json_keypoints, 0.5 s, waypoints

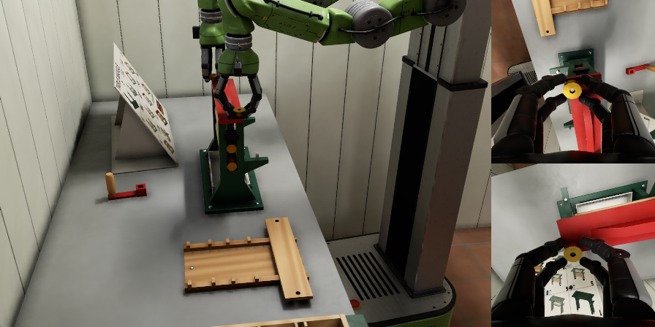R 549 -67 264, 0 1 -100, 29 96 1, 20, tips 18 -18 147, 18 18 147, -18 18 147, -18 -18 147. L 537 186 264, 2 3 -100, 96 -27 2, 20, tips 18 18 146, 18 -18 147, -18 -18 147, -18 18 147. Base. Camera 785 1319 763, -20 -85 -49, -97 23 -1
{"right": {"points": [549.3, -67.7, 384.3, 543.5, -86.1, 264.2, 555.1, -47.8, 264.4], "thumb": [18.4, -17.9, 146.6], "index": [18.4, 18.2, 146.9], "middle": [-18.4, 18.1, 146.8], "ring": [-18.4, -18.2, 146.7]}, "left": {"points": [534.2, 182.0, 383.5, 556.6, 180.3, 263.9, 517.9, 191.3, 263.3], "thumb": [18.2, 18.1, 146.4], "index": [18.4, -18.1, 146.6], "middle": [-18.4, -17.8, 146.7], "ring": [-18.4, 17.9, 146.5]}, "base": [0.0, 0.0, 0.000]}

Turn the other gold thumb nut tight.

{"right": {"points": [550.5, -66.8, 384.0, 564.1, -80.2, 263.9, 535.6, -53.5, 264.1], "thumb": [18.3, -17.6, 146.6], "index": [18.4, 18.3, 146.8], "middle": [-18.4, 18.3, 146.8], "ring": [-18.4, -18.0, 146.8]}, "left": {"points": [539.9, 181.9, 383.4, 551.0, 200.3, 263.7, 524.6, 171.1, 263.2], "thumb": [18.2, 17.5, 146.4], "index": [18.4, -17.4, 146.1], "middle": [-18.4, -17.5, 146.7], "ring": [-18.4, 18.2, 146.5]}}
